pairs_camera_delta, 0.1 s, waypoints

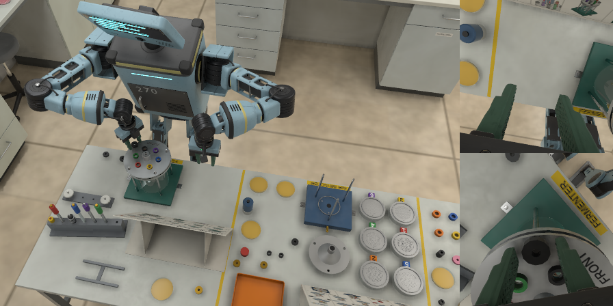R -412 -42 1663, 1 59 81, 66 -61 44, 42. L -92 33 1491, 0 59 81, -98 -16 12, 45. Base. Camera 1539, 0 -59 -81

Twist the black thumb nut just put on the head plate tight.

R: position x=+0 y=+0 z=+0 rotation rx=+0.0 ry=-9.0 rz=-12.4 | L: position x=-1 y=+0 z=+0 rotation rx=+0.2 ry=+0.3 rz=+0.8 | base forward=+0 left=+0 turn_left=+0.0
